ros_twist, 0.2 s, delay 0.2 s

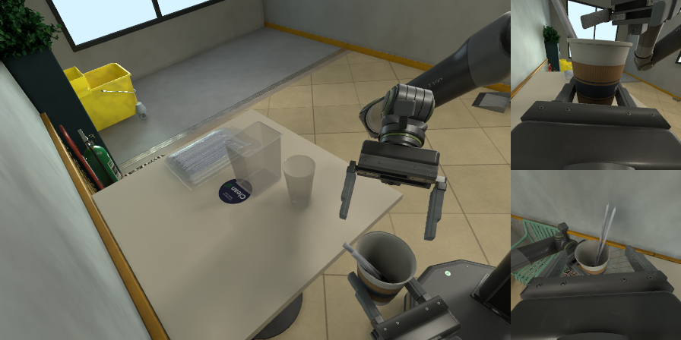R 498 -238 354, 82 42 -39, 46 -89 1, 110. L 522 -222 249, -32 -94 8, -95 32 0, 66. Camera 789 -114 743, -39 -62 -68, -77 63 -13

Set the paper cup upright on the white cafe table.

right_twist: {linear: {x: -0.037, y: -0.017, z: -0.054}, angular: {x: -0.01, y: 0.04, z: 0.02}}
right_gripper: {position: 0.110}
left_twist: {linear: {x: 0.000, y: 0.000, z: 0.000}, angular: {x: 0.00, y: 0.00, z: 0.00}}
left_gripper: {position: 0.065}
